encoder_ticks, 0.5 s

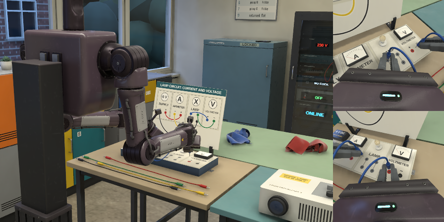R joints 1 5 0 90 -27 -37 5, 598 -154 955, 71 31 -63, 41 -91 1, 11. L joints 16 2 -25 75 -18 -36 10, 620 -28 953, 62 -45 -64, -59 -81 0, 11. Torso joints 906. Base. Camera -906 -1023 1546, 81 54 -23, 56 -83 2
2057,2101,2051,3070,1739,1623,2101,11,2229,2074,1759,2900,1838,1639,2162,11,906,0,0,2048

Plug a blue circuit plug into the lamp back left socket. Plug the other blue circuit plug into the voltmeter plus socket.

2058,2100,2047,3056,1749,1630,2096,0,2233,2071,1759,2883,1838,1650,2160,0,906,0,0,2048
